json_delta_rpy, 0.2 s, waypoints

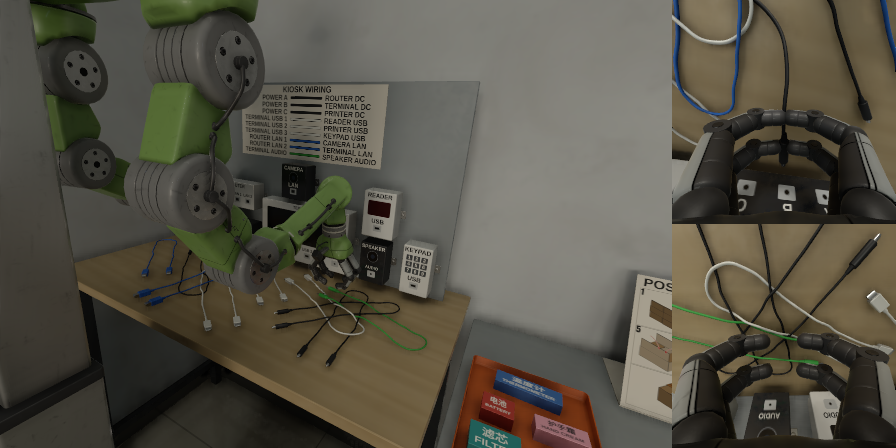R 473 -202 933, 14 0 -99, 0 100 0, 26, tips 18 -21 131, 18 21 131, -18 21 131, -18 -21 131. L 538 322 896, 3 1 -100, -19 98 1, 0, tips 19 6 129, 18 -5 129, -18 -10 129, -18 11 129. Base. Camera -247 -581 1336, 85 46 -28, 49 -87 6

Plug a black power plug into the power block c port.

{"right": {"position": {"x": 0.3, "y": 0.0, "z": 0.1}, "index": {"index_x": 0.0, "index_y": 0.3, "index_z": 0.1}, "middle": {"middle_x": 0.0, "middle_y": 0.3, "middle_z": 0.1}, "ring": {"ring_x": 0.0, "ring_y": -0.6, "ring_z": -0.1}}, "left": {"position": {"x": 12.6, "y": -24.0, "z": 1.7}, "rotation": {"roll": -0.5, "pitch": 0.7, "yaw": -10.5}, "thumb": {"thumb_x": -0.3, "thumb_y": -19.1, "thumb_z": -16.0}, "index": {"index_x": 0.0, "index_y": 28.4, "index_z": -25.4}, "middle": {"middle_x": 0.0, "middle_y": 29.3, "middle_z": -24.0}, "ring": {"ring_x": 0.0, "ring_y": -29.1, "ring_z": -24.2}}, "base": {"forward": 0.1, "left": 0.1, "turn_left": 0.0}}
